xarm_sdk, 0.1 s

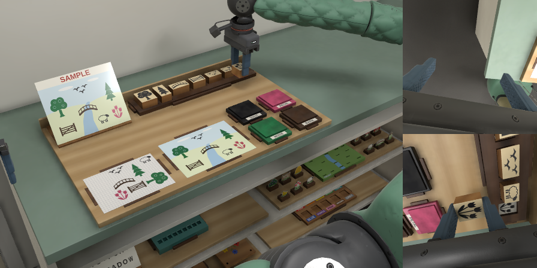R 840 -86 91, 0 0 -100, 99 14 0, 41. L 553 646 150, 0 0 -100, 0 -100 0, 110. Base. Camera -177 513 719, 73 -34 -60, -42 -91 -1
right.set_servo_cartesian([840.2, -86.4, 90.6, -179.7, -0.1, 98.0])
right.set_gripper_position(315)
left.set_servo_cartesian([552.9, 646.2, 149.5, 180.0, 0.1, 0.1])
left.set_gripper_position(850)
base.move(0.0, 0.0, 0.0)

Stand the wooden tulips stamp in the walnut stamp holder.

right.set_servo_cartesian([887.6, -112.0, 90.1, -180.2, 0.1, 97.9])
right.set_gripper_position(239)
left.set_servo_cartesian([553.1, 646.3, 149.1, 180.0, 0.1, 0.1])
